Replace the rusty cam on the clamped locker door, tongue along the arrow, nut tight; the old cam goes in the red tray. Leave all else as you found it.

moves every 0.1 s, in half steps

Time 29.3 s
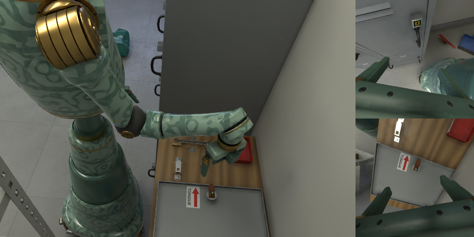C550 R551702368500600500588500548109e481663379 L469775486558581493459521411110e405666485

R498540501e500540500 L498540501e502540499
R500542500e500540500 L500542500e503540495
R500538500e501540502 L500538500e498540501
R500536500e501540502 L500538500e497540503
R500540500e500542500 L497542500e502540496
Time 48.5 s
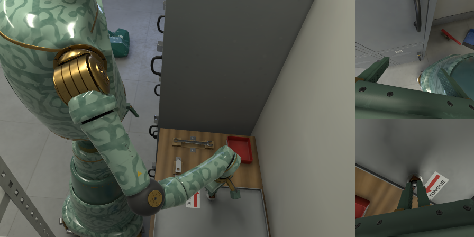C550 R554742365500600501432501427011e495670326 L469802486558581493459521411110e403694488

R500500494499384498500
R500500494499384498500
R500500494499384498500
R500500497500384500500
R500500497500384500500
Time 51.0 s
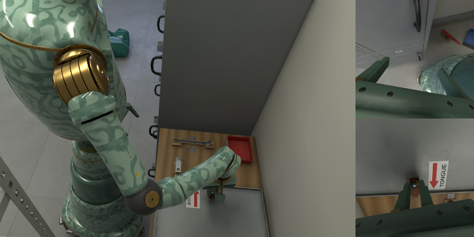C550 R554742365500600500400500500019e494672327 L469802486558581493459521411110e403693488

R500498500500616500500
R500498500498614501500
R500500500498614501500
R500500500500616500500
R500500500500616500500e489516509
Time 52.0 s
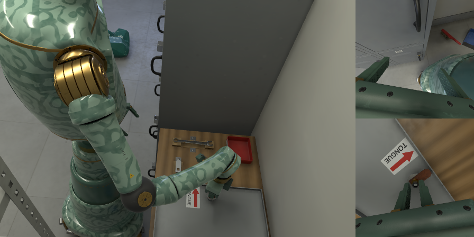C550 R554742365500600500557500582019e490678332 L469802486558581493459521411110e403694488

R501498502500614500500
R498500501500606500480
R500500500500566500500
R500500500500524500500
hold
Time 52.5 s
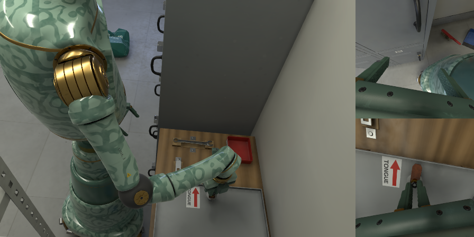C550 R554742365500600500594500533011e488681336 L469802486558581493459521411110e403694488

R500500500500492500500
R500500500500450500500
R500500500500408500500
R499500498500388500500
R499500498500386500500
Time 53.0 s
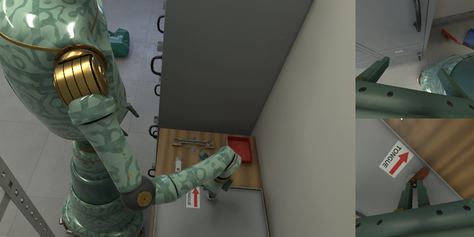C550 R554742365500600500561500579011e490678333 L469802486558581493459521411110e403694488

R499500498500386500500
R499500498500386500500
R499500498500384500500
R497500497500384500500
R497500497500386500500e503492492
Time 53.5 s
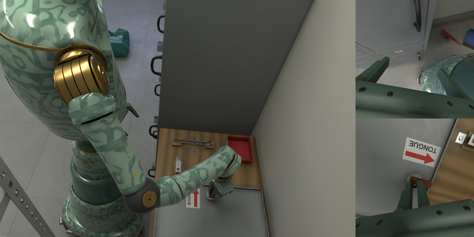C550 R554742365500600500448500586011e493674329 L469802486558581493459521411110e403694488

R497500497500384500500
R497500497500386500500
R497500497500386500500
R497500497500386500500
R499500496500384500500
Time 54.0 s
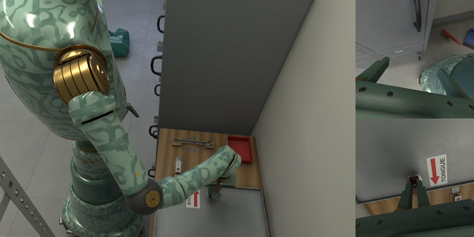C550 R554742365500600500400500505011e494672327 L469802486558581493459521411110e403694488

R499500496500384500500
R499500496499384498500
R499500496499386498500
R499500496500386500500e500496497
R499500496500384500500
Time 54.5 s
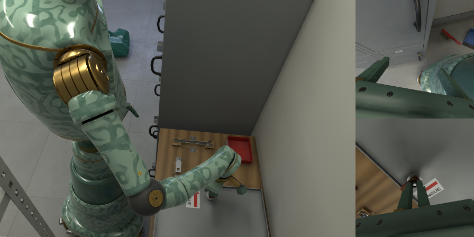C550 R554742365500600500459500409011e496669326 L469802486558581493459521411110e403694488

R499500496500384500500
R499500496500386500500
R499500496502386499500
R500500497502384499500
R499500498500392500500
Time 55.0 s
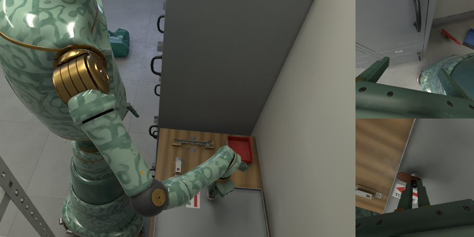C550 R554742365500600500554500416011e497667325 L469802486558581493459521411110e403694488

R499500498500434500500
R499500498500476500500
hold
hold
R499500498500502500510
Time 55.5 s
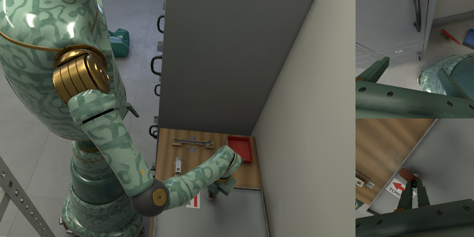C550 R554742365500600500576500435011e498667325 L469802486558581493459521411110e403694488

R499500498500502500508
hold
R500500500
R500500500500508500500
R500500500500548500500
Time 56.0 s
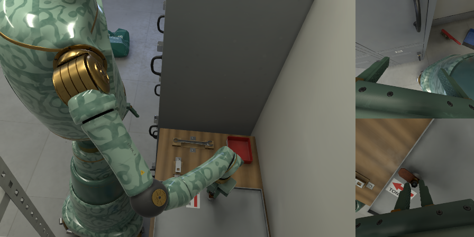C550 R554742365500600500571500430019e497667325 L469802486558581493459521411110e403694488

R500498500500592500500
R498498501500612500500e494512505
R498500501500616500500
R500500500498616501500
R503498500498614501500
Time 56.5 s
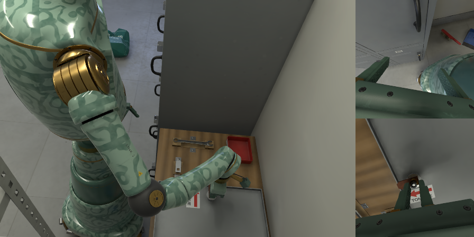C550 R554742365500600500474500403019e496669326 L469802486558581493459521411110e403694488

R500500500500614500500
R498500501500614500500
R498500501500616500500e492512507
R500500500498616501500
R500498500498614501500
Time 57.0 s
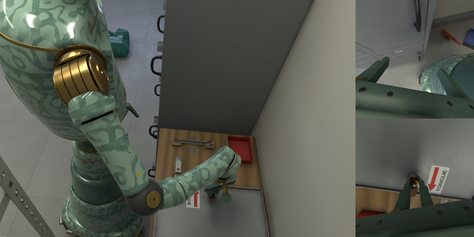C550 R554742365500600500405500468019e495671327 L469802486558581493459521411110e403694488

R500498500500614500500
R500500500500614500500
R500500500500616500500e491514511
R500498500500616500500
R498500501500614500500
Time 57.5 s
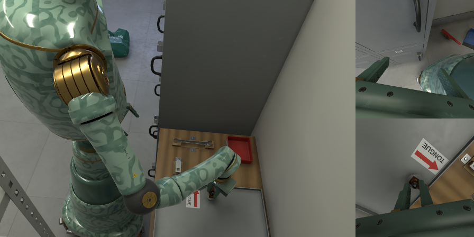C550 R554742365500600500436500577019e493674329 L469802486558581493459521411110e403694488

R500500500498614501500
R500500500498614501500
R500498500500614500500
R500498500500616500500
R500500500500616500500e489518515
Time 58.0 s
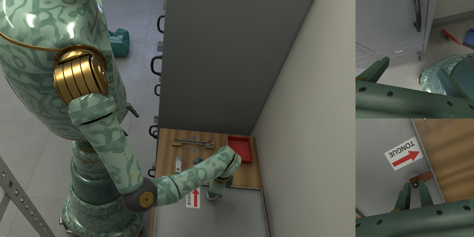C550 R554742365500600500528500596019e491676331 L469802486558581493459521411110e403694488

R500500500500616500500
R500498500500614500500
R501498502500606500480
R500500500500566500500
R498500501500524500500
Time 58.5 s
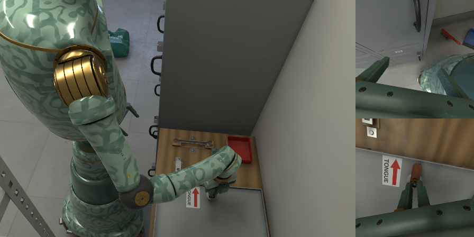C550 R554742365500600500594500535011e489680335 L469802486558581493459521411110e403694488

hold
R498500501500492500500
R498500501500452500500
R498500501500410500500
R498500501500392500500
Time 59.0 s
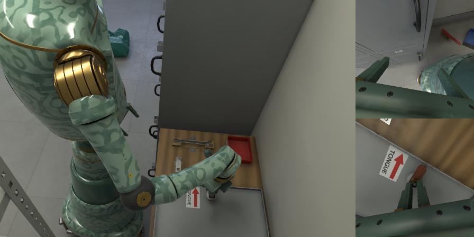C550 R554742365500600500578500563011e490679333 L469802486558581493459521411110e403694488

R497500500500388500500
R497500500500386500500
R497500500500388500500
R496500498500388500500e505492493
R496500498500388500500
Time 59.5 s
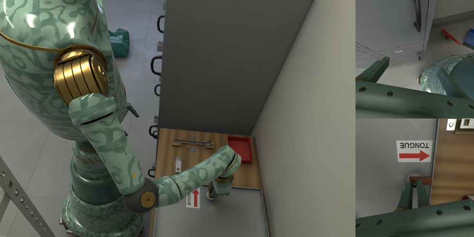C550 R555742365501600500483500599011e492675330 L469802486558581493459521411110e403694488

R496500498498388501500
R497500497498388501500
R496500495500388500500
R496500495500388500500
R496500495498388501500
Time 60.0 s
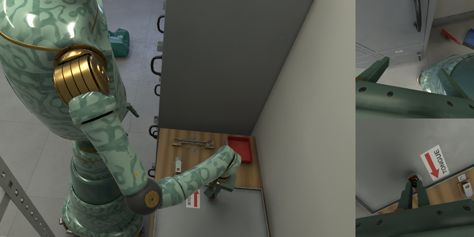C550 R554741365500600501403500524011e494672328 L469802486558581493459521411110e403694488

R498500494497388500500
R498500494499390498500
R498500494499390498500
R499500496499388498500e503496497
R500500494499388498500
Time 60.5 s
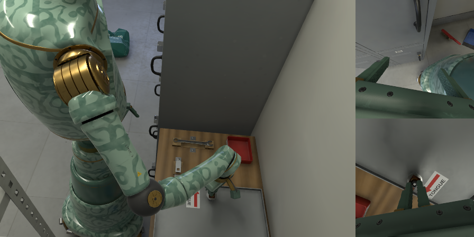C550 R554741365500600501432500427011e495670326 L469802486558581493459521411110e403694488

R500500494499388498500
R500500494499390498500
R500500494499388498500
R500500497500388500500
R500500497500388500500
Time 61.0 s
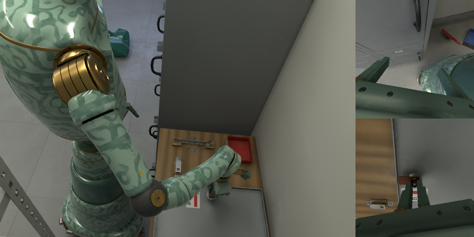C550 R554741365500600500520500402011e497668325 L469802486558581493459521411110e403694488

R500500497500398500500
R502496499500436500500
R500492500
R499492498
R499496498500500500500
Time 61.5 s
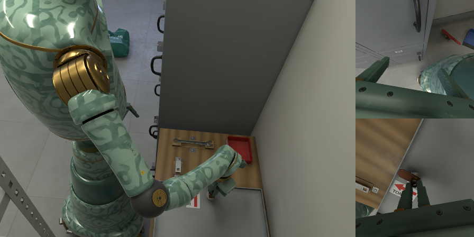C550 R554740365500600500564500423011e498666324 L469802486558581493459521411110e403694488

hold
hold
R503498495500504500500
R505496485500510500500
R507498465500522500500
R509508450500534500500e487498488
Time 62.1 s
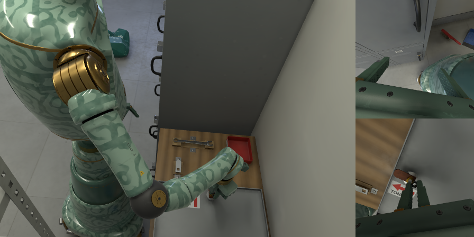C550 R555740361500600500557500418011e497665323 L469802486558581493459521411110e403694488

R510530451502534499500
R507548459499526498500
R506552473499518498500
R504546483499512498500
R502530493
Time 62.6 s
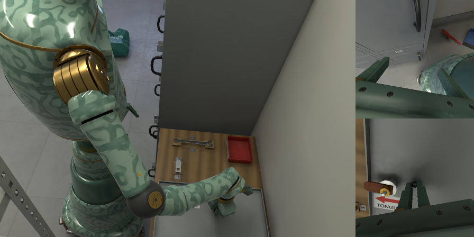C550 R557750351500600500538500407011e496669325 L469802486558581493459521411110e403694488

R500514497
hold
R498504501
hold
hold
R498504501501500502512
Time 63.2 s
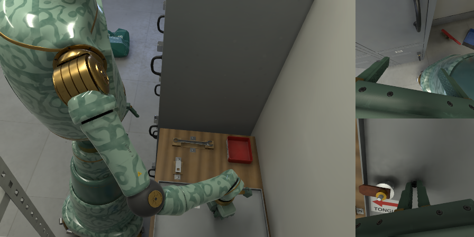C550 R557752351501600500537499407011e496669326 L469802486558581493459521411110e403694488

hold
hold
hold
R498492501
R498482501499500498500
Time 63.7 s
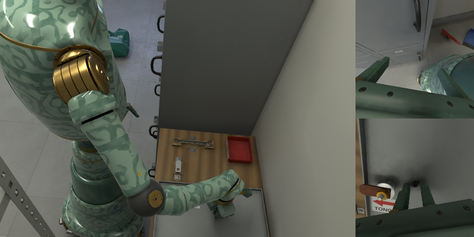C550 R557752351500600500537500407023e496669326 L469802486558581493459521411110e403694488

R498464504499504493508
R494444511500512484500
R487438519500518476500
R484440527502524466500
R484454533506528461500
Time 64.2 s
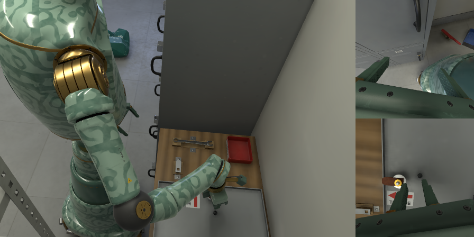C550 R555737356522597498521494402031e489663315 L469802486558581493459521411110e403694488

R483472536507530459500
R483488536509528458500
R482498534510526460500e446534502
R485500529511522467500
R490500519509514476500
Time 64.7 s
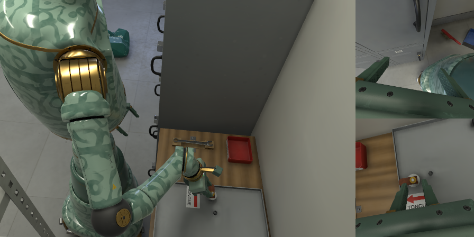C550 R550735364554584497496499400031e477668313 L469802486558581493459521411110e403694488

R495500510504508486500
hold
R501500502500500497500
hold
hold
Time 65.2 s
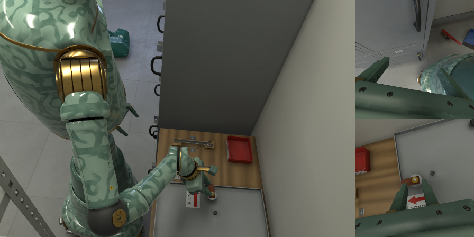C550 R550735365558582497494500400031e474670314 L469802486558581493459521411110e403694488

R506510500
R516522500
R524530500
R526534499
R518526500
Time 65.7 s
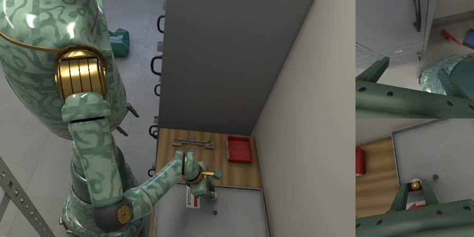C550 R555742365557582497494500400031e476673317 L469802486558581493459521411110e403694488

R510514499
R504506499
R500502500
hold
R498498501500500500468
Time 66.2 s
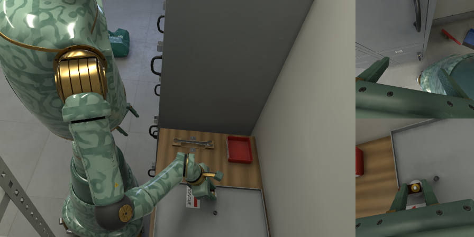C550 R556744365558582497494500400031e477674319 L469802486558581493459521411110e403694488

hold
R500500500
hold
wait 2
R500492500
R499482498
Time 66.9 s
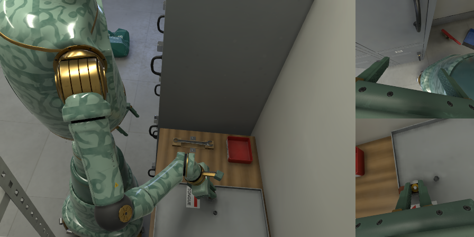C550 R556742365558582497494500400016e477673318 L469802486558581493459521411110e403694488

R493474492
R486474481500502500500
R472488458498504501500
R463504445498506501500
R464530449500506500500
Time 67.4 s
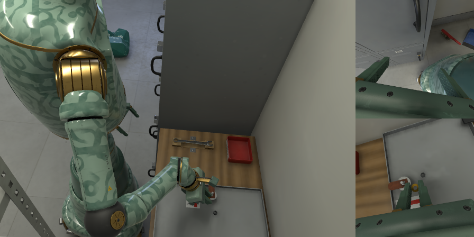C550 R550740356557582495491500400016e474667311 L469802486558581493459522411110e403694488

R473548460500504500500
R483552475500502500500
R489546488500502500500
R495530494
R499514498
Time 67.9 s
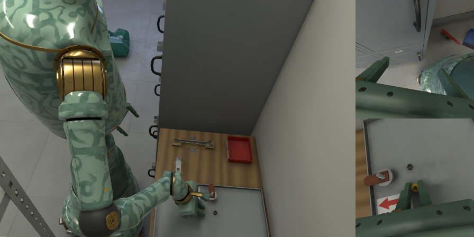C550 R546751351557582494489500401016e470669312 L469802486558581493459521411110e403694488

hold
hold
R500502500500500500512
hold
R500498500
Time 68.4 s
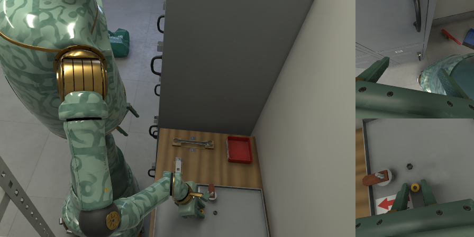C550 R546752351557582494489500401028e470669312 L469802486558581493459521411110e403694488

R501488502
R500476503500500500534
R501460507
R504446517e501486489
R508446533500498497500
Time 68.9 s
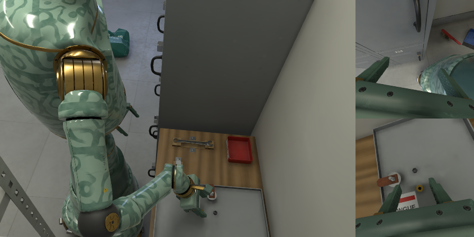C550 R547742354558581494489500401062e470666310 L469802486558581493459521411110e403694488

R511454549499496496500
R514470559499494496500
R514486562500494494500
R512496550
R508500533500498497500
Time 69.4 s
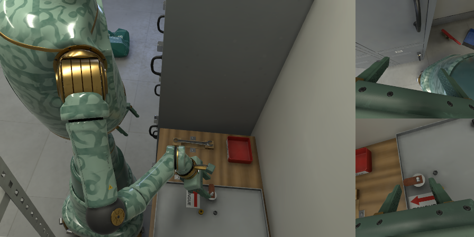C550 R550737368561579496493500400062e472673316 L469802486558581493459521411110e403694488

R503502516
hold
hold
R506508500
R514520498
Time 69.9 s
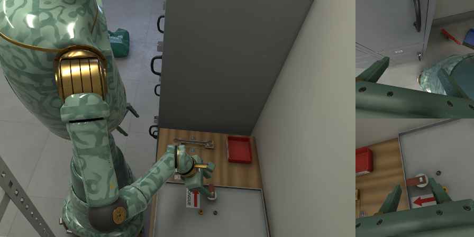C550 R551738369561579496494500400062e473674318 L469802486558581493459521411110e403694488

R523530499500498500500
R526534499
R518524500
R508512501
hold
